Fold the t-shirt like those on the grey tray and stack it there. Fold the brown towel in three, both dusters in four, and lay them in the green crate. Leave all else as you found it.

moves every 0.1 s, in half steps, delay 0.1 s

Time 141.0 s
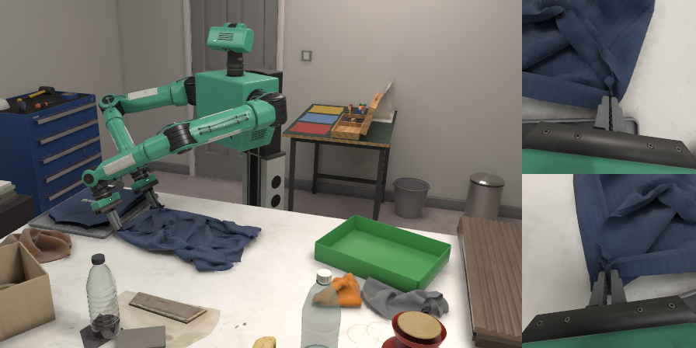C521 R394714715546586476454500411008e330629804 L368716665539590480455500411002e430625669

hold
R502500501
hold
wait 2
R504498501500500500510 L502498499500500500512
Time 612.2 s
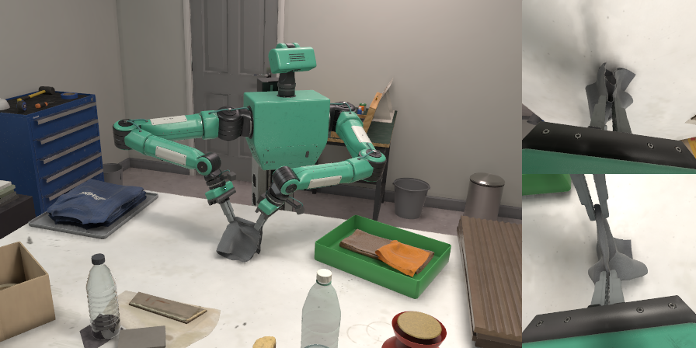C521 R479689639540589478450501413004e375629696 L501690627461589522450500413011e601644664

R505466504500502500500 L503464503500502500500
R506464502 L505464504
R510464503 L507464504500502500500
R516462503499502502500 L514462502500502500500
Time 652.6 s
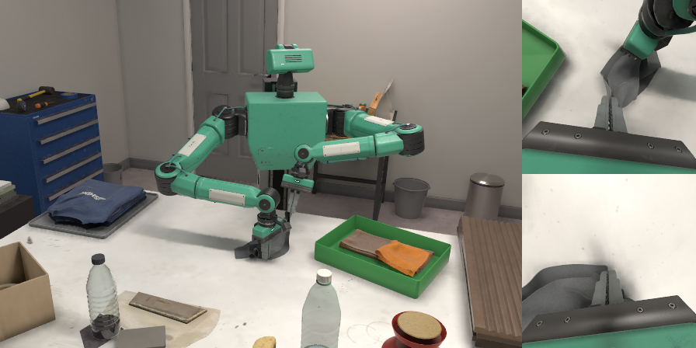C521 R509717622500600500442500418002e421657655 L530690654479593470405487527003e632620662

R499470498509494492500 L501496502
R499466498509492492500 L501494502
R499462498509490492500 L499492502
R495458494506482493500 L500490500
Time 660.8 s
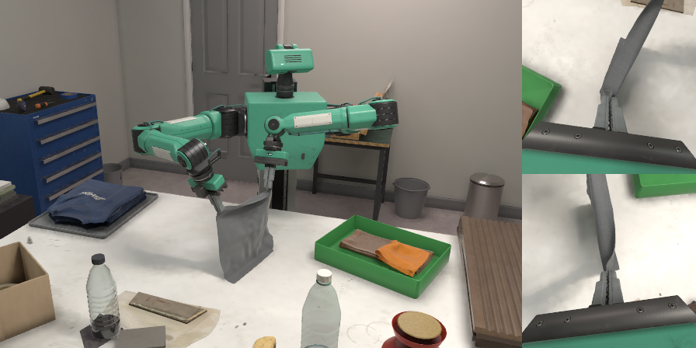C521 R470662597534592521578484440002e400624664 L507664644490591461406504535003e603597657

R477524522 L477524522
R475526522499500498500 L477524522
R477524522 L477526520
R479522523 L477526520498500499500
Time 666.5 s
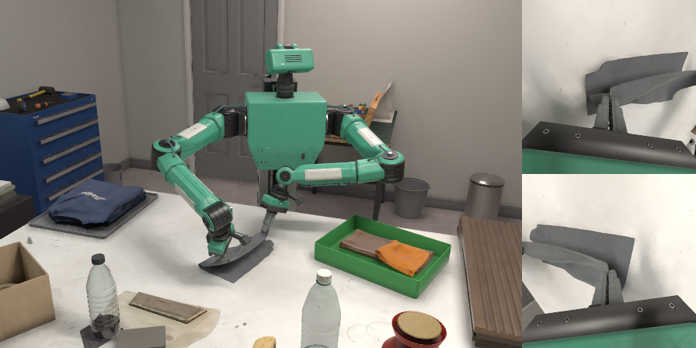C521 R476707596507591541466540415002e421636650 L507708648466591477439460432003e618646658

R514512494499514504500 L514514494502486501500
R514512496498514501500 L512514493501490498500
R512512495498512499500 L512512493501490498500
R510510495498510499500 L512510495501490498500
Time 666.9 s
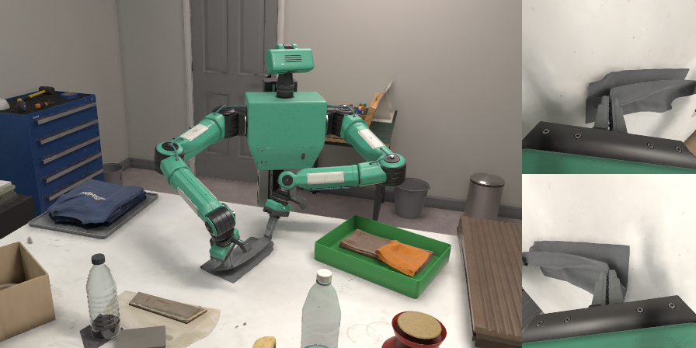C521 R478711595509592539456539419002e423638649 L510712646469592475445462426003e619648659

R512508495498510501500 L511510497501492498500
R511508497498510501500 L509508497501492498500
R509508498498508499500 L509506497500492500500
R506506500498506499500 L507506498498494499500
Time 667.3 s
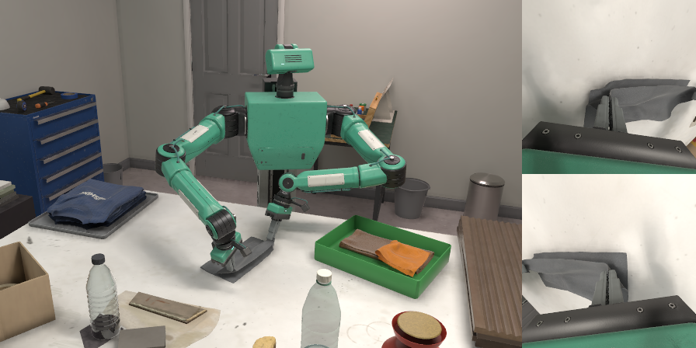C521 R480713593512592537450538422002e424639649 L512714645472592474450463422003e620649659

R506504500500506500500 L506506500499496498500
R504502499500504500500 L504502499500496500500
R504500499 L504500501
R504498501498502501500 L504500501500498500500
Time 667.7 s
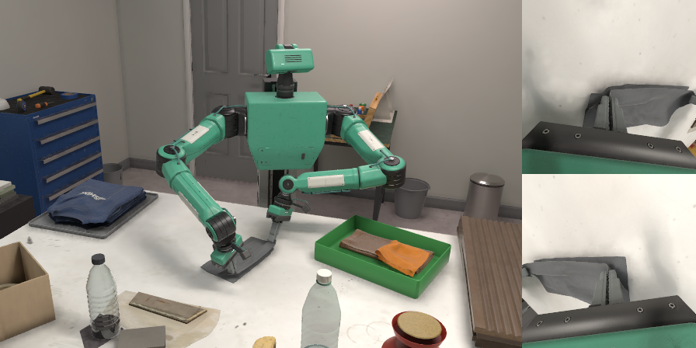C521 R481714593514592536448538424002e424640649 L513715644474592472453463420003e620650659

hold
R499498502500500500500
hold
hold
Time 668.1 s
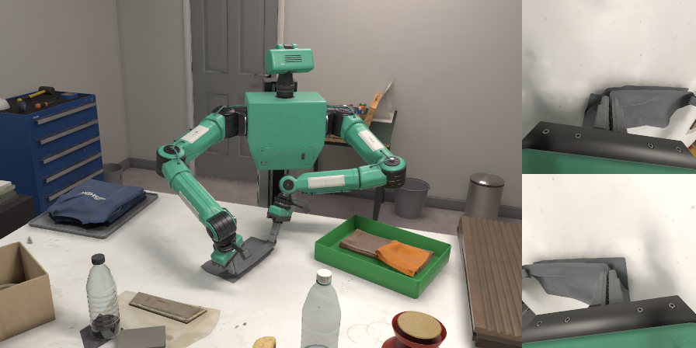C521 R481715593514592536447537424002e424640649 L514716644474593472453463420003e620650659

hold
R504500501499500496500 L502502501497500497500
R506502502498502491500 L500506500493500496500
R504504501502502494500 L500506500492500498500
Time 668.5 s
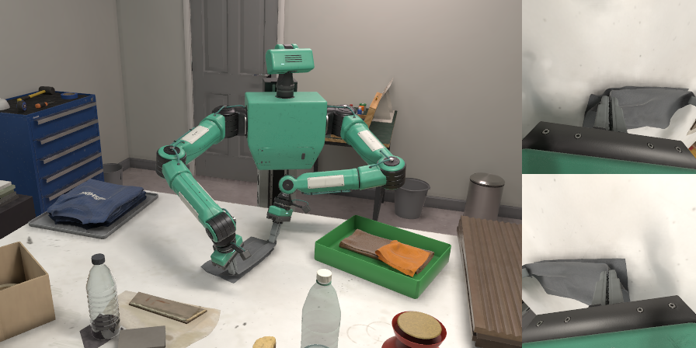C521 R482715592517592536449539424002e423641650 L513717644476592469452461421003e619650659

R502504501503500497510 L502504501496500501509
R504502501 L504502501
hold
hold
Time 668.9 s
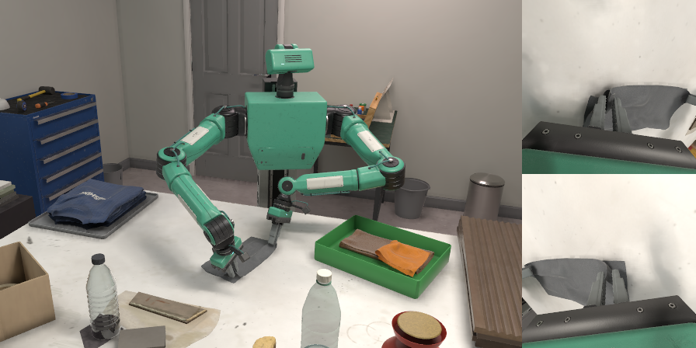C521 R482716592518591537449541424012e424642649 L514717643475592468452460422012e619651659

R499498502500500500508 L501498502499500502508
R499496502
R501496502500500500504 L503498505500500500504
R499494498 L504496507
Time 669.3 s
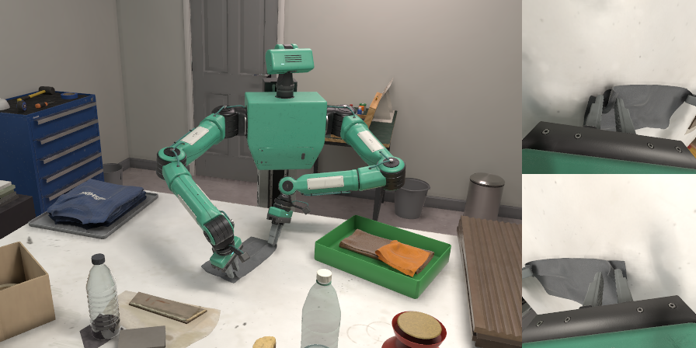C521 R482716592518591537449541424024e424642649 L514717644475591468453460422024e619651660

R495494494 L505494510
R494494492 L509494511
R493492489500500500504 L511492514498500499504
R492488485498500501500 L513490519501500498500
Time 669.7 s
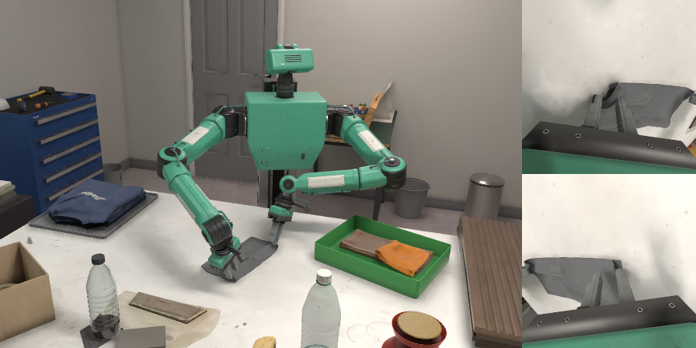C521 R481715590518591537449541424028e425641649 L515716646475591468453459422028e621651660

R490484484495500503504 L513486520502500499504
R490480484495500503500 L513480520504500499500
R488474486495500503505 L511474518505500497505
R484466499493500502500 L509470511506504500500
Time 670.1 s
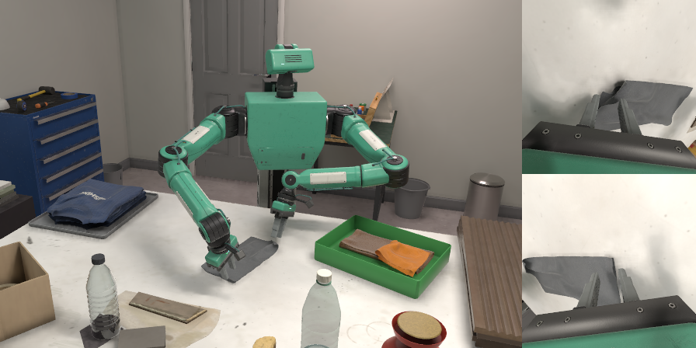C521 R478711586517593534449538423037e426639648 L518712650476593471452463421037e623648660

R478462512490500499507 L508468502511506503505
R473462519486500498500 L507466498515506505500
R470462522484502499504 L507466496515506507505e522476504
R470468529485502500500 L509468492517506507500
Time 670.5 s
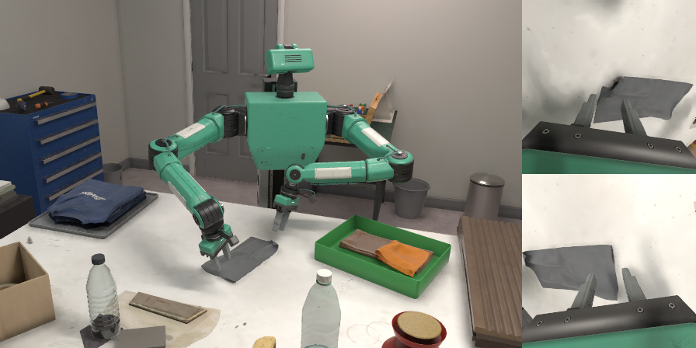C521 R472703589517595524448530420048e413634654 L519705649472594481450469419047e627643661

R471474533488500498504 L507470490517506507504
R474476538488502498500 L505474485516504509500
R475478543490502499504e449480539 L502476480516504509504
R475480549490502499500 L499478475519504508500
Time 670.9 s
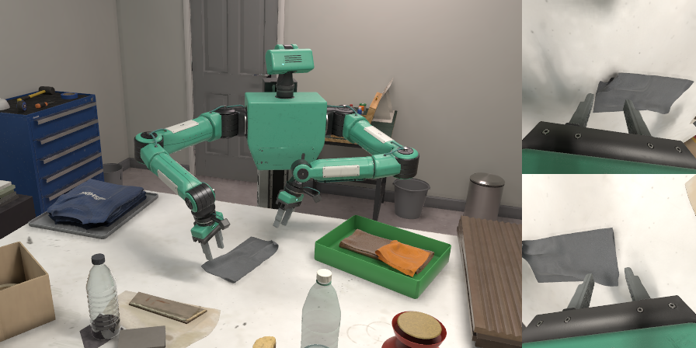C521 R465698598518597514448522418056e400630663 L520699645465594496448478418055e631642662

R476484551490502499503 L498480470517504507504
R478488552490502499500 L497482468515504507500
R481492551490500499500 L497486470515502507500
R485494542492500500500 L497492476511502505500
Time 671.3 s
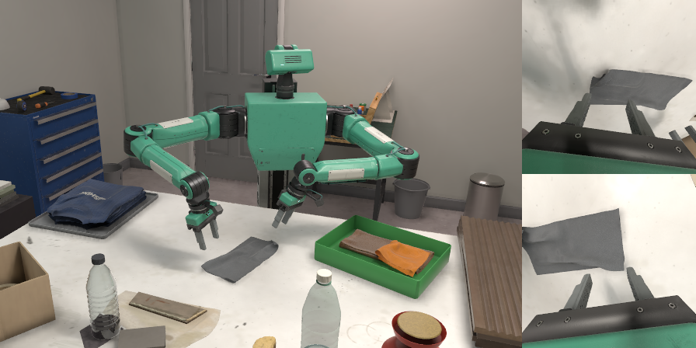C521 R460696608519598506447516417059e389628675 L519696638461592507447485417059e630643662

R493496531 L499494483507502504500
R497496516498500499500 L501496490503500503500
hold
R501498502
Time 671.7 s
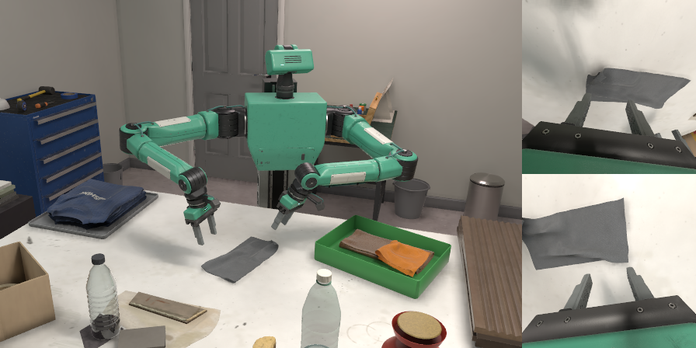C521 R459695612520598504447514416059e386628678 L519695636459591511447486416059e629644661

hold
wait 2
L494502498498502493494
L485508495498506487480
L477516493496510480500
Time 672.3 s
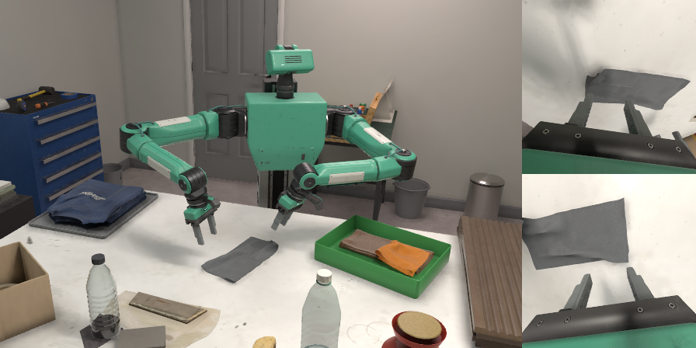C521 R459695612519598504447514416059e386628678 L517696635464593511444488418039e625642659

L475524493494510477486
L476530495495510475500
L480532496493512475487
L484536499493512473500
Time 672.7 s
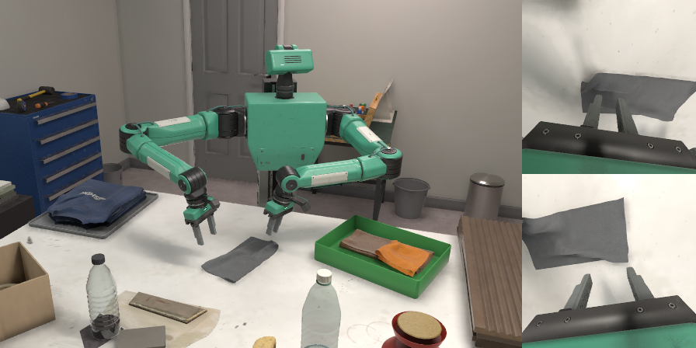C521 R459696612519598504447514416059e386628678 L512703633483598509436496423011e610639655

L485540502493512475496
L488544505490512478500
L494546507487512481500
L499542504491508489500
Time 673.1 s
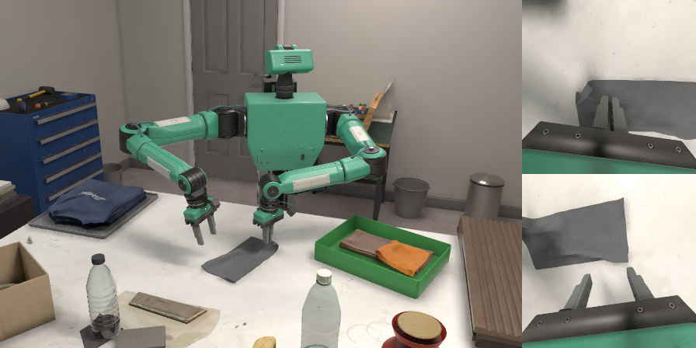C521 R459696612519598504447514416059e386628678 L509713633501600503429503429005e598639653

L501536502497504497500
L501522502
hold
hold
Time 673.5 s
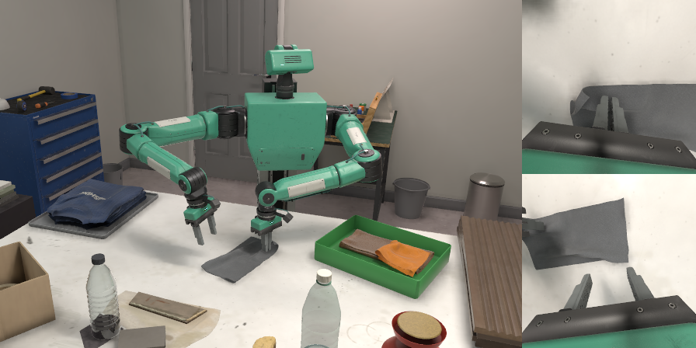C521 R459695612519598504447514416059e386628678 L509718633503600501428503431005e596642653

hold
L501498502
L501500502
L501502502
L502502501
L502502501
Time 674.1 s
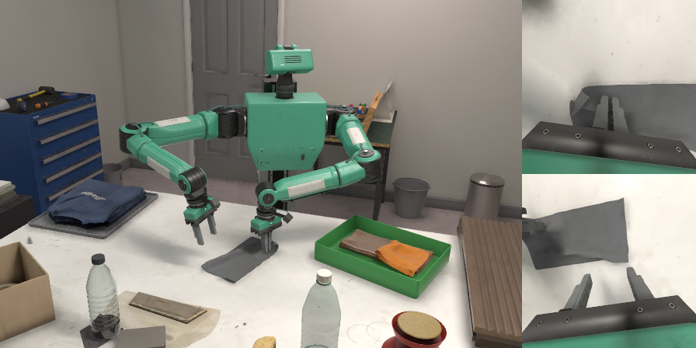C521 R459695612520598504447514416059e386628678 L509719634502600501428503431005e596642653

L501502502
L503502505500500500507
L505502506
L507502506500500500506
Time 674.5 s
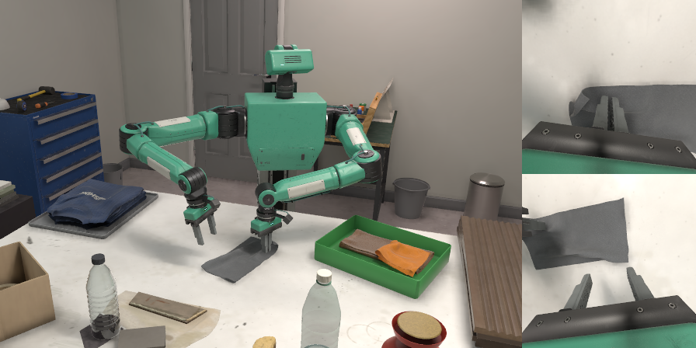C521 R459695612520598504447514416059e386628678 L509720634503600501428503431012e596643653

L508502507
L508504507500500500506
L506504508
L506502508500500500507
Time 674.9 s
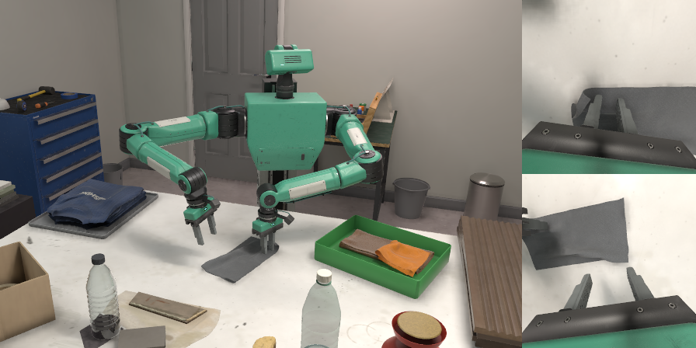C521 R459695612519598504447514416059e386628678 L510721635503600502428503431024e597643653

L506502508
L506502508499500502506
L508502507
L508502507500500500507
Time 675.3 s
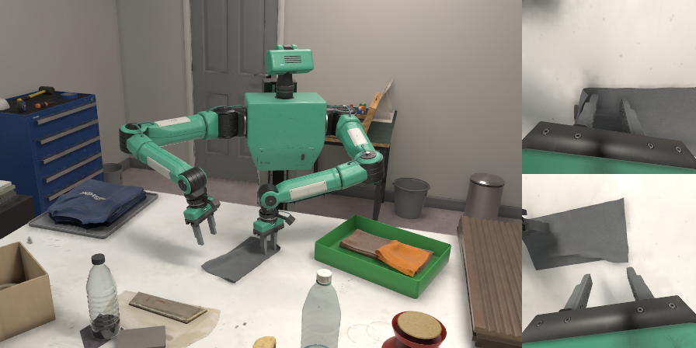C521 R459695612520598504447514416059e386628678 L511722636502600501428502431037e599643654

L508504507
L507504506498500499506
L508504509
L508504509501500498507
